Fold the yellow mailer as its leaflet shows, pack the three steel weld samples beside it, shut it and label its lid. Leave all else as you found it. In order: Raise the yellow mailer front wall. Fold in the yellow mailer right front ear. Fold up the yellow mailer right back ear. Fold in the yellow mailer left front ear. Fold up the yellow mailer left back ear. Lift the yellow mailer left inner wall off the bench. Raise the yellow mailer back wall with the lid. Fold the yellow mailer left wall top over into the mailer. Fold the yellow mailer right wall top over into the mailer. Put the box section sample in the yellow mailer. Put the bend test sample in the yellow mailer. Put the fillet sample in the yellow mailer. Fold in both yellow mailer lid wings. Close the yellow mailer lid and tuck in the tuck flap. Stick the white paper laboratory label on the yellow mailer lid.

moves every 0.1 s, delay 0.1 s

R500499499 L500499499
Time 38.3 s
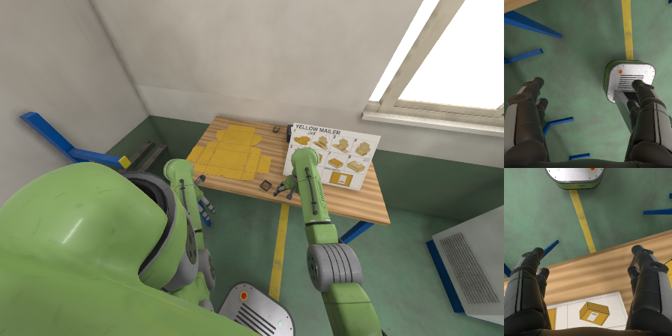C549 R544665342500600500414500551126t518426647i518574647m482574647r482426647e546614265 L438672335500600500586500449126t518574647i518426647m482426647r482574647e462626264 E531549

E490501
E465503
E431506
E401509
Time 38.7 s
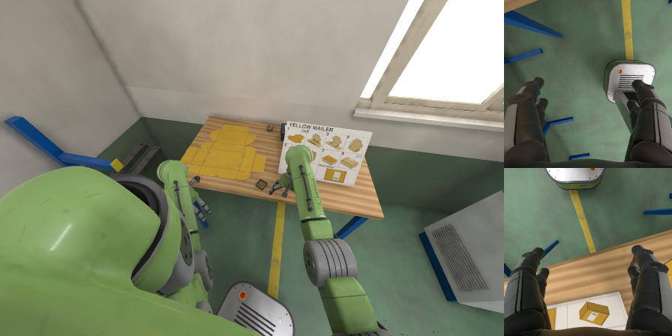C550 R530665346500600500409500541126t518426647i518574647m482574647r482426647e541613271 L426671328500600500591500459126t518574647i518426647m482426647r482574647e458626260 E524550

E386511
E389511
E412509
hold
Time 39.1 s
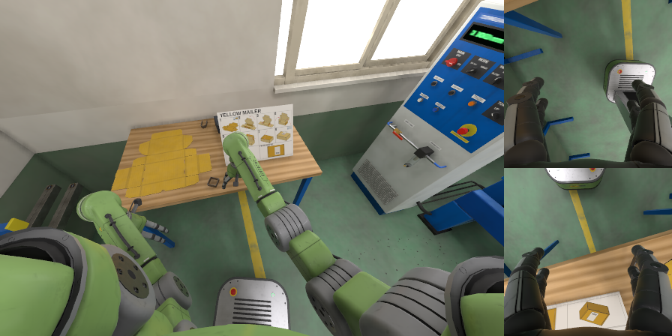C552 R474664348500600500400500496126t518426647i518574647m482574647r482426647e517612285 L389670286500600500600500504126t518574647i518426647m482426647r482574647e447625239 E498552

hold
hold
hold
hold
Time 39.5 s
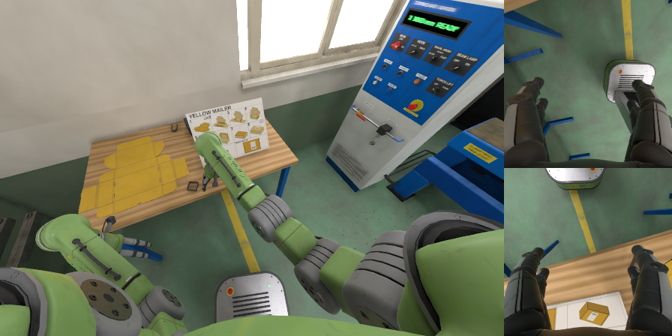C553 R463663346500600500401500488126t518426647i518574647m482574647r482426647e512612287 L384670276500600500599500512126t518574647i518426647m482426647r482574647e446624234 E493553

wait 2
R502498499 L502498499
R502493499e500494500 L502493499e500494500
R501485499e500486500 L501484499e500486500
R501477499e499479501 L501477499e499479501
R501474499e500477501 L501475499e499477501
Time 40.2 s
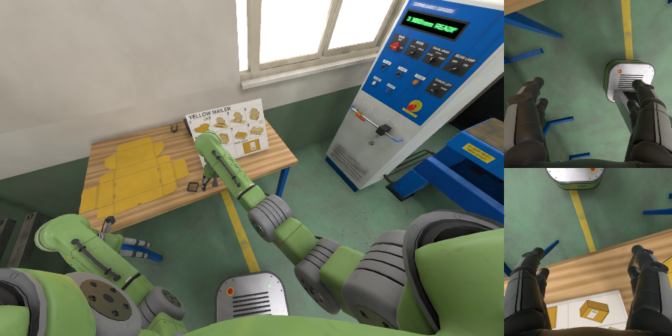C553 R464663346500600500401500488126t518426647i518574647m482574647r482426647e512611287 L384669276500600500599500512126t518574647i518426647m482426647r482574647e446623234 E493553

R501475499e500477501 L501476499e499477500
R501481499e500479500 L501481499e500479500
R501490499e500486500 L501489499e500487500
hold
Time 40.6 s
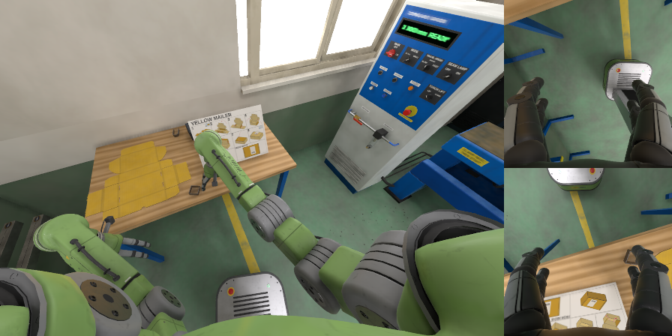C553 R463663346500600500401500488126t518426647i518574647m482574647r482426647e512612287 L384670276500600500599500512126t518574647i518426647m482426647r482574647e446624234 E493553

hold
hold
hold
hold
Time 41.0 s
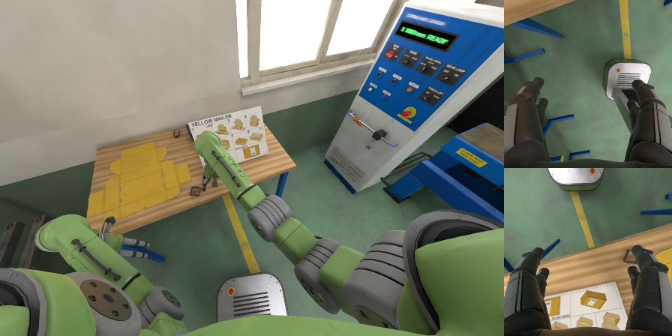C553 R464663346500600500401500488126t518426647i518574647m482574647r482426647e512612287 L384670276500600500599500512126t518574647i518426647m482426647r482574647e446624234 E493553

hold
hold
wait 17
Re500499501 Le498506501
Rt500501500i500499500m500499500r500501500 L502499500t500499500i500501500m500501500r500499500
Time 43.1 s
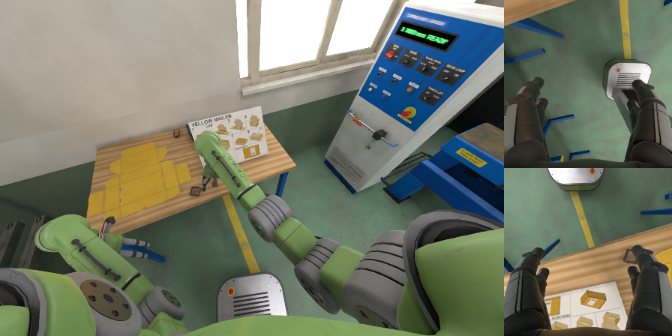C553 R463663346500600500401500488126t518426647i518574647m482574647r482426647e512611287 L384670276500600500599500512126t518574647i518426647m482426647r482574647e446625234 E493553

R505498493501494500500t500507500i500494500m500494500r500506500 L513497510500512500500t500493500i500507500m500507500r500493500
R501499499500500500500t500512500i500488500m500488500r500512500 L501499499500500500500t500488500i500512500m500512500r500488500
Rt500511500i500489500m500489500r500511500 Lt500489500i500511500m500511500r500489500
Rt500509499i500489499m500489499r500511499 Lt500500501i500502501m500502501r500498501
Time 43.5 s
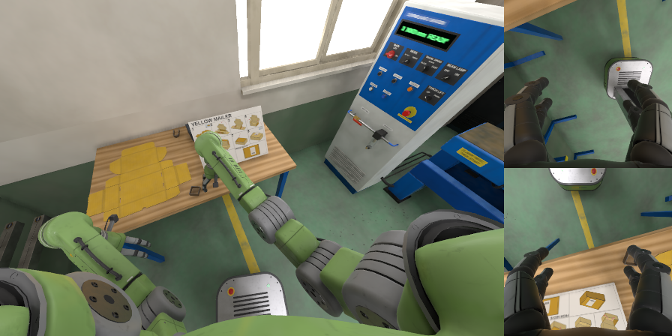C553 R463663346500600500401500488110t518437647i518563647m482563647r482437647e512611287 L384669276500600500599500512110t518563647i518437647m482437647r482563647e446625234 E493553

Rt500506500i500489500m500489500r500511500 Lt500500501i500503501m500503501r500497501
Rt500505500i500489500m500489500r500511500 Lt500499500i500503501m500503501r500497501
Rt500505500i500488500m500488500r500512500 Lt500496500i500506501m500506501r500494501
Rt500507500i500489497m500489497r500511497 Lt500488501i500517502m500517502r500483502
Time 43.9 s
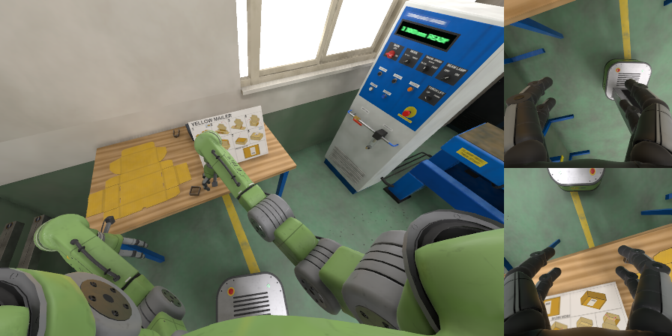C553 R464663346500600500401500488089t518445647i518550647m482550647r482450647e512611287 L384669276500600500599500512106t518562648i518440648m482440648r482560648e446625234 E493553

Rt500508500i500489493m500489493r500511493 Lt500499499i500499499m500499499r500501499
Rt500509500i500488486m500488486r500512486 Lt500496500i500505500m500505500r500495500
Rt500509497i500488487m500488487r500512487 Lt500505498i500492497m500492497r500508497
Rt500509493i500496493m500496493r500504493 Lt500502499i500495498m500495498r500505498
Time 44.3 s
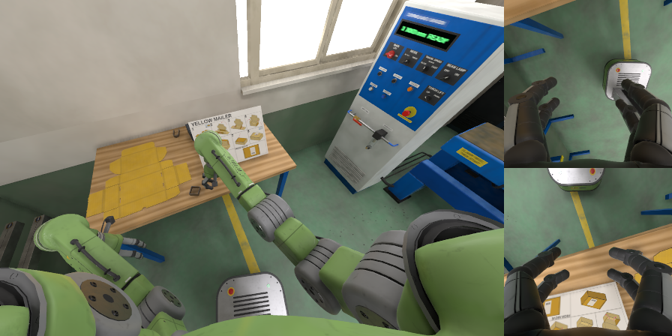C553 R464663346500600500401500488062t518455646i518533634m482533634r482467634e512611287 L384669276500600500599500512096t518557647i518446648m482446648r482554648e446625234 E493553

Rt500509490i500496496m500496496r500504496
Rt500511487
Rt500510495i500496498m500496498r500504498
Rt500497502i500499499m500499499r500501499
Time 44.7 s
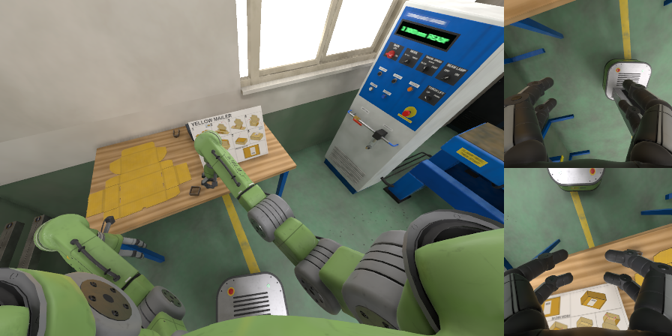C553 R464663346500600500401500488045t518469633i518530631m482530631r482470631e512611287 L384669276500600500599500512103t518560646i518440646m482440646r482560646e446625234 E493553

Rt500498500
Rt500501495i500501500m500501500r500499500
R507499491502491500500t500505495i500497499m500497499r500503499
R518498476504474500500t500507497i500489496m500489496r500511496
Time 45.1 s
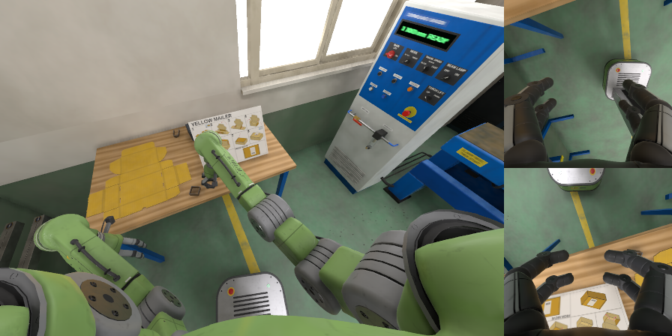C553 R464662345500600501401500483044t518469632i518529630m482529630r482471630e513612285 L384669276500600500599500512103t518560646i518440646m482440646r482560646e446625234 E493553

R526499464505462499500t500499500i500499500m500499500r500501500
R529501461506457498500t500499499i500504501m500504501r500496501
R529505460506456497500
R529509461506457495500i500504501m500504501r500496501
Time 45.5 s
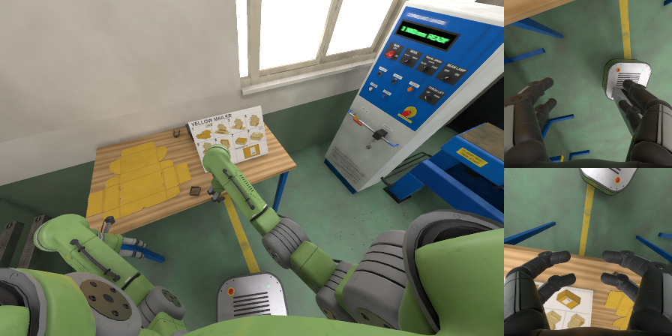C553 R475663330499599510427506432043t518470631i518529630m482529630r482471630e525623269 L384669276500600500599500512103t518560646i518440646m482440646r482560646e446625235 E493553

R528513462506458494500
R528518462506457494500
R528522462506457494500
R529525461506458493500
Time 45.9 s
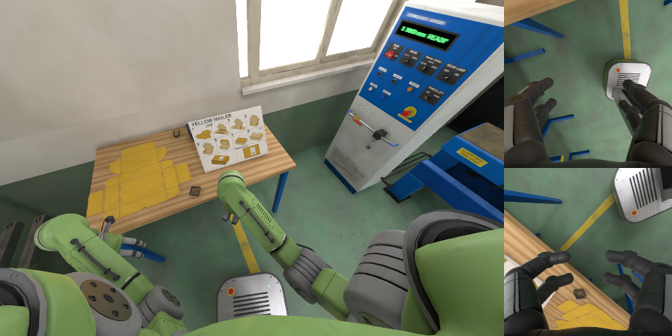C553 R486670315498598519481518404044t518470630i518530630m482530630r482470630e540633252 L384669276500600500599500512103t518560646i518440646m482440646r482560646e446625235 E493553

R524521469505467494500
R513511484502483496500e516511486 Le500499500
hold
hold
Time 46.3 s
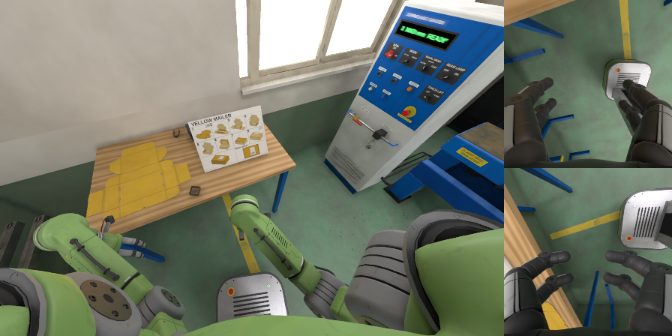C553 R492675307497597523512523403044t518470630i518530630m482530630r482470630e548638244 L384668277500600500599500512103t518560646i518440646m482440646r482560646e445624235 E493553

hold
hold
hold
R501499498
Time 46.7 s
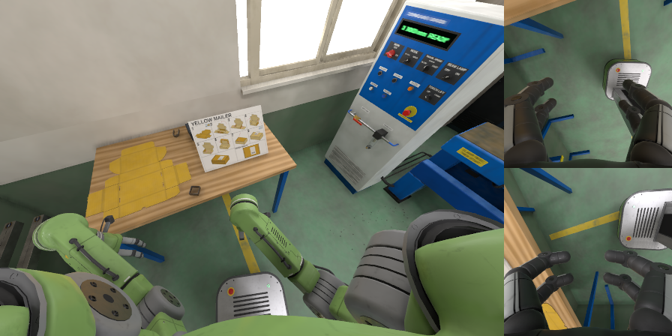C553 R492675307497597522511522403044t518470630i518530630m482530630r482470630e548637244 L384668276500600500599500512103t518560646i518440646m482440646r482560646e446624235 E493553

hold
hold
hold
L501500501500501500500
L502500504500504500500
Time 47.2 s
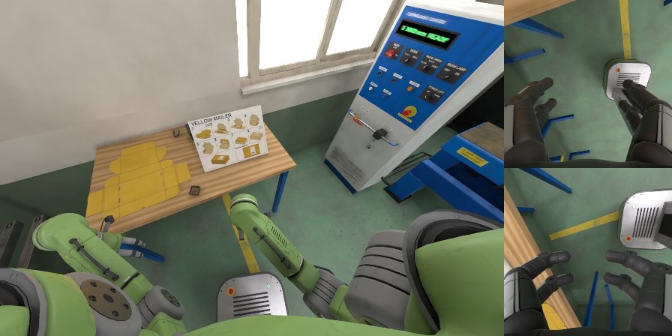C553 R492674307497597522511522403044t518470630i518530630m482530630r482470630e548637244 L384668277500600500599500512103t518560646i518440646m482440646r482560646e446624235 E493553

L504501511500511500500
L506502519500519500500
L509504528500528500500
L513505536501535500500
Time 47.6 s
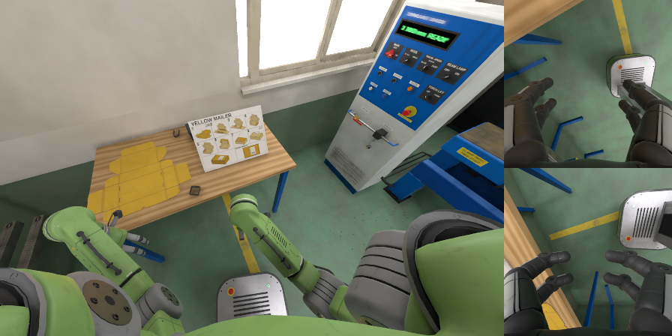C553 R492674307497597522511522403044t518470630i518530630m482530630r482470630e548637244 L386669284500600499599500485103t518560646i518440646m482440646r482560646e444625237 E493553

L518505543501542500500
L525505549501548500500
L532506553501553500500
L539505556501557499500e495499524
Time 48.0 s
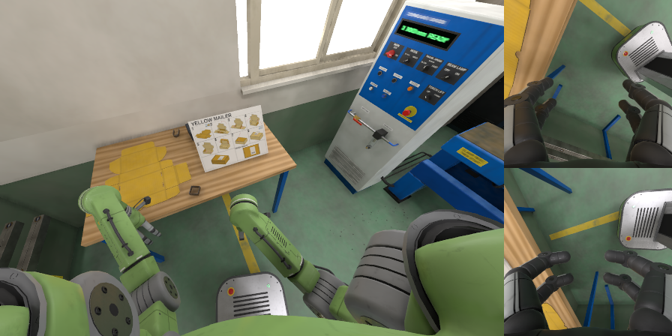C553 R492674307497597522511522403044t518470630i518530630m482530630r482470630e548637244 L396672304500600499568500426103t518560646i518440646m482440646r482560646e440627244 E493553

L547504557500559499500
L555502555501561500500
L562502552501561499500
L566500546501560499500
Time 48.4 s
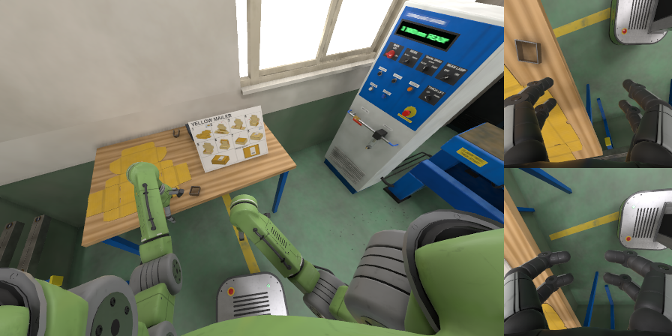C553 R492675307498597522511522403044t518470630i518530630m482530630r482470630e548638243 L418675328499600499486499401103t518560646i518440646m482440646r482560646e441627257 E493553

L568498540501558499500e514496527
L569498533501555499500e517493523
L566497526501550499500
L562497519501544499500
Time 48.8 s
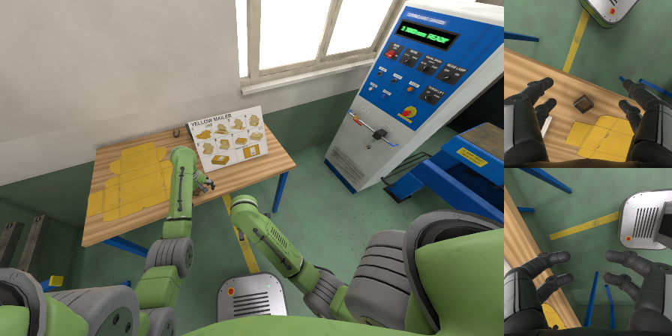C553 R492675307497597522511522403044t518470630i518530630m482530630r482470630e548638243 L446674342499600499419499441103t518560646i518440646m482440646r482560646e448625267 E493553

L554497513501537499500
L544497509501530499500
L532497505501522499500
L520498502500514499500
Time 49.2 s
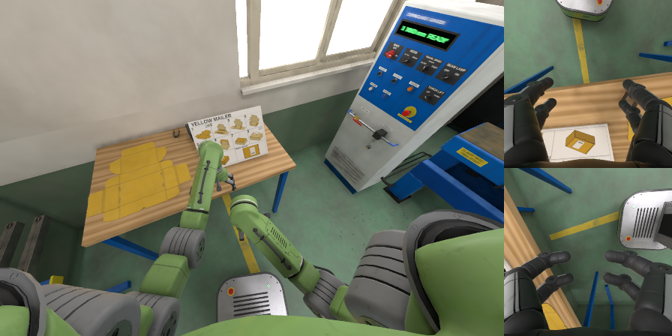C553 R492675307497597522511522403044t518470630i518530630m482530630r482470630e548638243 L465673347499600500402499483103t518560646i518440646m482440646r482560646e454624272 E493553

L509499500500506499500
hold
L500499499
hold
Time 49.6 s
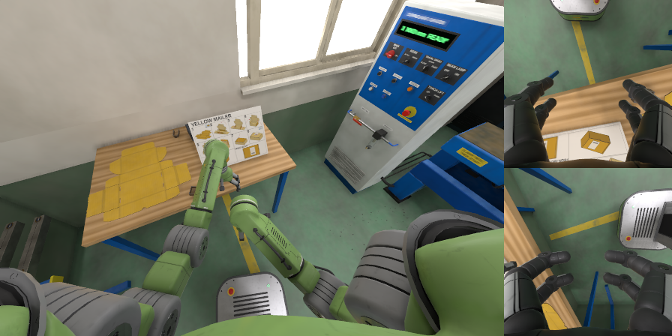C553 R492675307497597522511522403044t518470630i518530630m482530630r482470630e548638243 L467673347500600500401500488103t518560646i518440646m482440646r482560646e455624272 E493553

hold
hold
hold
L500499498
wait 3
B501501500
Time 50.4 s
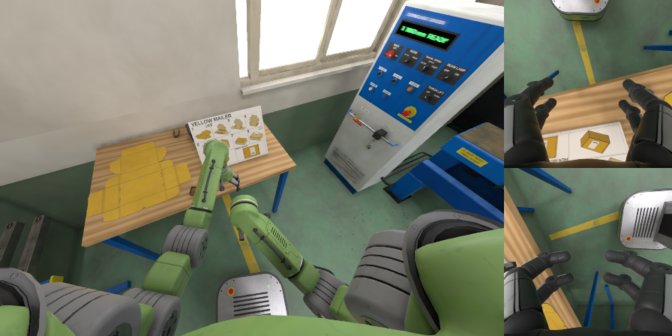C553 R492675307497597522511522403044t518470630i518530630m482530630r482470630e548638243 L467673347500600500401500488103t518560646i518440646m482440646r482560646e455624272 E493553

B504505503
B509512507
B514520511
B520528514
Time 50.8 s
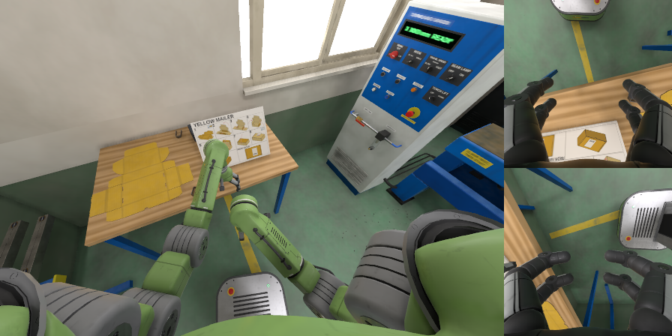C553 R491675307497597522511523403044t518470630i518530630m482530630r482470630e546638244 L466673348499600500401499488103t518560646i518440646m482440646r482560646e453624273 E493553

B525535518
B529542522
B533547525
B536552527
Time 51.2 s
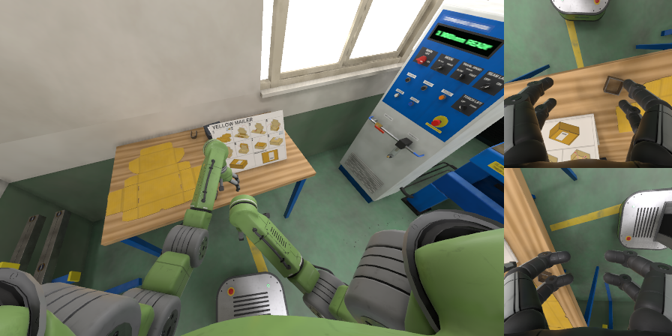C553 R491675307497597522511522403044t518470630i518530630m482530630r482470630e547638243 L467673347500600500401500488103t518560646i518440646m482440646r482560646e454624272 E493553

B538555528
B539557530
B541559531
B541559531
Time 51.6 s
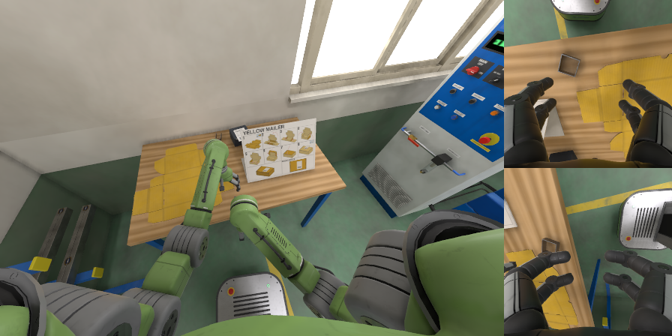C553 R492675307497597522511522403044t518470630i518530630m482530630r482470630e548638243 L467673347500600500401500488103t518560646i518440646m482440646r482560646e455624272 E493553

B541558530
B539556529
B537553528
B533548526
